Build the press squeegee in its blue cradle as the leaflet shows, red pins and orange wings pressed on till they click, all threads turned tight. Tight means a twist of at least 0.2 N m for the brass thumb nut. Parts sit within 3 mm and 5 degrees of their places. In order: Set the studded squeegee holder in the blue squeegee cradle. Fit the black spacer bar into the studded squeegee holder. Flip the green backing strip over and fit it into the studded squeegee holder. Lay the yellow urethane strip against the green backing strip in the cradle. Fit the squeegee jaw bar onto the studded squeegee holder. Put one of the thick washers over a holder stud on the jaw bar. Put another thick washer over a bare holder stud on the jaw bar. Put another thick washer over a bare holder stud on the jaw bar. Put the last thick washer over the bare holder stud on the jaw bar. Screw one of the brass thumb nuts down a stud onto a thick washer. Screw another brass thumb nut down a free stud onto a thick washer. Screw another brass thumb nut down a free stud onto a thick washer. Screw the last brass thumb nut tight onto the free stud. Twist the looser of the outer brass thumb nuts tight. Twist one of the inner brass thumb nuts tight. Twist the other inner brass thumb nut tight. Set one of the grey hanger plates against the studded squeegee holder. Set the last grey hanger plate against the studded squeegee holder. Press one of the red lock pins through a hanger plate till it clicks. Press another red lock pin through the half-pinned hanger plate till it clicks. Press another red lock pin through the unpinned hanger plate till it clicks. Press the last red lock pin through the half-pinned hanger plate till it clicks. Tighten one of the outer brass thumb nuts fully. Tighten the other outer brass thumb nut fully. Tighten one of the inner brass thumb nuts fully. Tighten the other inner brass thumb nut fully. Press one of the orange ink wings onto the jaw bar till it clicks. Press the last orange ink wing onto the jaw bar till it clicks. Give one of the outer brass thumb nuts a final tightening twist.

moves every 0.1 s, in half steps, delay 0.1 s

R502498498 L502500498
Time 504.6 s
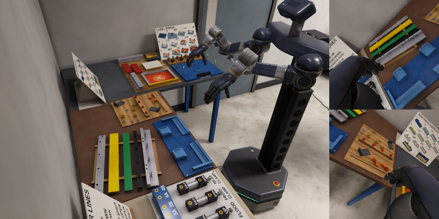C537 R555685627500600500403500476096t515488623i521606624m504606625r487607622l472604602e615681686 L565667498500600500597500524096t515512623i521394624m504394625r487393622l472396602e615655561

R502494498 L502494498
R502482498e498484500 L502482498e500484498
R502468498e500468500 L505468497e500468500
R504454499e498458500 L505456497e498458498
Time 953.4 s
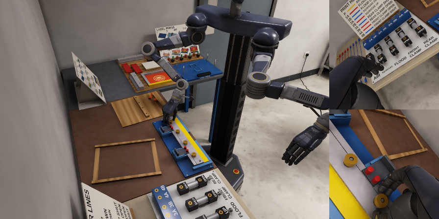C537 R509739542500600501429501429033t515523624i524571626m506571625r490540566l479539559e476651608 L634684421500600500591500541096t515512623i521394624m504394625r487393622l472396602e597631470

R501498503t500504500i500495500m500496500
Rt500505500i500494500m500495500
Rt500505500i500494500m500495500
Rt500504500i500494500m500495500
Rt500504500m500495500
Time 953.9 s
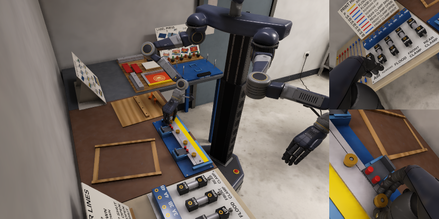C537 R509739542500600500429501430024t515527624i524566626m506566625r490540566l479539559e476651608 L634684421500600500591500541096t515512623i521394624m504394625r487393622l472396602e597631470

Ri500499499m500495500
Rt500505498i499494498m500497498
Rt502519493i498487496m499491495r500501498l500500498
Rt502526490i497484495m499487494r500500497
Rt503526490i497484495m499487494r500500497l501500497
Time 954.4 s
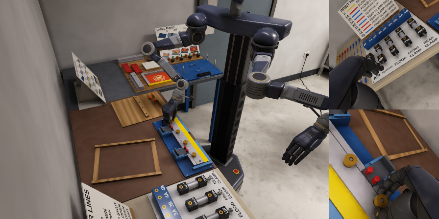C537 R509739542500600500429501430018t515530624i524563626m506563625r490540566l479539559e476651608 L634684421500600500591500541096t515512623i521394624m504394625r487393622l472396602e597631470

R501498503500502500500r500500497
R501498503500514500500t503527489i497484494m500487494r500500497l501501498
R501500503500530500500t504530487i497482493m500485493r500500497l500500498e510528489
R501500503500536500500t504532486i497481493m499484493r500500497l500500498
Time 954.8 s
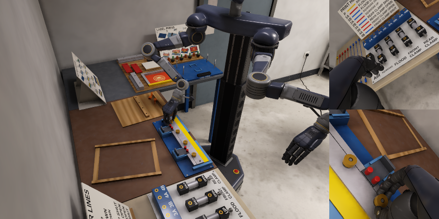C537 R509739542500600500426501433016t515531624i524563626m506563625r490540562l479540556e477652607 L634684421500600500591500541096t515512623i521394624m504394625r487393622l472396602e597631470

R501498504500536500500t505533485i497481493m499483492l500500498
R501498504500536500500r500501497l500501498
R501500503500538500500t507533485m500483492l500501498
R501498503500538500500e521534484
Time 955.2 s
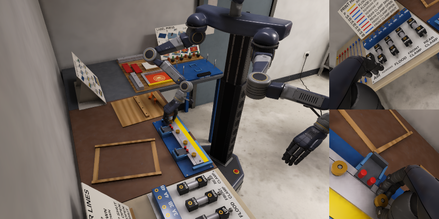C537 R509739541501600500411501455014t512532623i525561625m506563625r490540559l479540553e480661605 L634684421500600500591500542096t515512623i521394624m504394625r487393622l472396602e597631470

R501498504500534500500t510533485r500501499l500501498
R501500504502520501500
hold
R500498506500502500500t512532484i495482492r499501499
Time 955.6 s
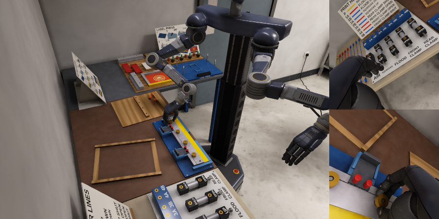C537 R509739541500600500403500477014t510533623i526560625m506563625r490541557l478541551e484667603 L634684421500600500591500541096t515512623i521394624m504394625r487393622l472396602e597631470

hold
R499498504500502500500t513532485m499482491r500501499
R499498504500514500500
R500498506500526500500
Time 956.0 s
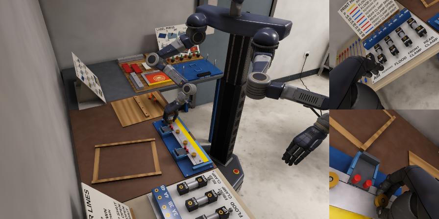C537 R509739541500600500402500478014t512533623i525561625m506563625r490542556l478542551e484667603 L634684421500600500591500541096t515512623i521394624m504394625r487393622l472396602e597631470

R500500506500530500500
R499500504502532501500i495480492m502484493e518522485
R499498504502532501500
R500498506500528500500
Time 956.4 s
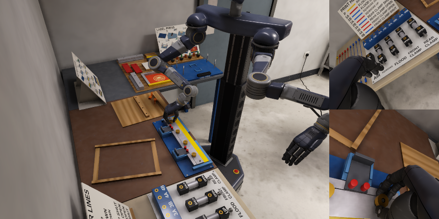C537 R509739541500600500400500499013t513533623i525561625m504562625r490543556l478542551e488672601 L634684421500600501591500541096t515512623i521394624m504394625r487393622l472396602e597631470

R500500506500516500500
R501500504500506500500t511532485i495479491m499483491
hold
hold
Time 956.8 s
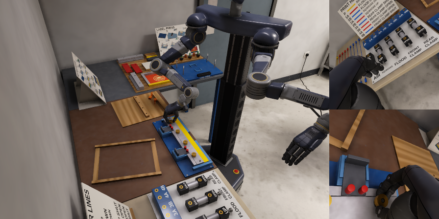C537 R509739541500600500401500512014t513533623i525562626m506562625r490543556l478542551e491675600 L634684421500600501591500541096t515512623i521394624m504394625r487393622l472396602e597631470

R501500504500514500500
R501500504500528500500
R501500504501534498500
R501500504501534498500e517514487
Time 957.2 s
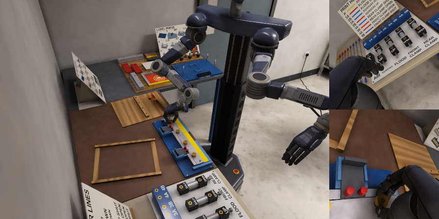C537 R509739541500600500402500518014t513533623i525562626m506562625r490543556l478542551e493677599 L634684421500600500591500541096t515512623i521394624m504394625r487393622l472396602e597631470

R500500506500532500500t513532484
R500500506500528500500
R500500506500518500500
hold
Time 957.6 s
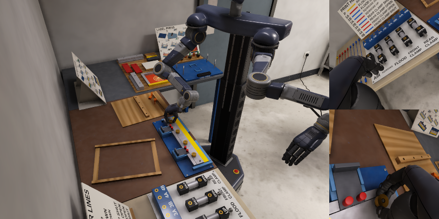C537 R509739541500600500409500542014t512533623i525561625m506563625r490543556l478542551e497680597 L634684421500600501591500542096t515512623i521394624m504394625r487393622l472396602e597631470

hold
R502500507500516500500t515533484m499482491
R502500507501530498500e511506487
R502500507501534498500e496490475
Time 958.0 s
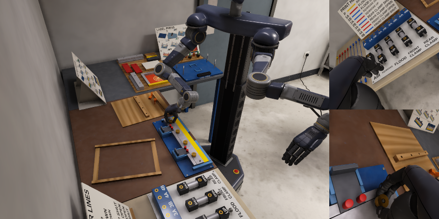C537 R509739541500600500412500548014t512533623i525561625m506563625r490543556l478542551e498681596 L634684421500600500591500541096t515512623i521394624m504394625r487393622l472396602e597631470

R502498507500534500500e487480470
R502498507500534500500t516533484e489480473
R502498507501530498500e493484478
R504498508501518498500t518533483
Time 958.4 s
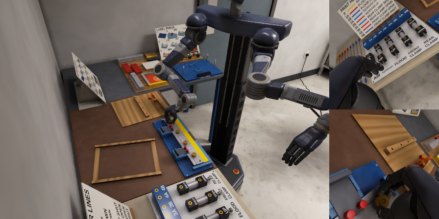C537 R509739541500600500426500567014t511533623i525560625m506564625r490543556l478542551e496678591 L634684421500600501591500541096t515512623i521394624m504394625r487393622l472396602e597631470

hold
R501498504498504499500
Ri495475489m500489495
Rt510526489i496481493m500493497
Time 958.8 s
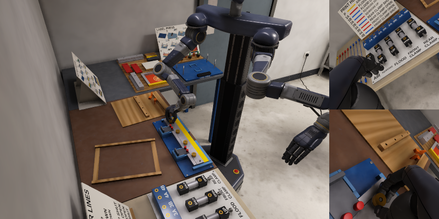C537 R510739542501600500431500572013t516532623i525564626m506557623r490543556l478542551e496678590 L634684422500600500591500541096t515512623i521394624m504394625r487393622l472396602e597631470

Rt504509497i500493498m500498499
R492498497t498498500i506500500m500505502
Rt497497500i503501500m500507502
Rt498497500i502502499m500507501
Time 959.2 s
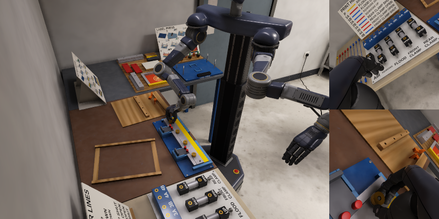C537 R510739542501600501432500573014t518532623i523566626m506555622r490543556l478542551e496678590 L634684422500600500591500541096t515512623i521394624m504394625r487393622l472396602e597631470

Rt500497500i501503500m500506501
Rt500491500i500507499m500512501r500500503l500499503
Rt500492501i499505500m500514502r500499504
Rt500495501m501511502r500498507l501498506
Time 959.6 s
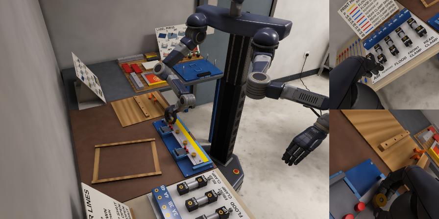C537 R509738541501600500432500573025t516527623i525570626m506565624r490542556l478541551e496677590 L634684421500600501591500541096t515512623i521394624m504394625r487393622l472396602e597631470

Rt500499501m501503501r500499504l500499503
Ri500499500m500498500r500500504
Rr500500502l500500502
Rr500500502
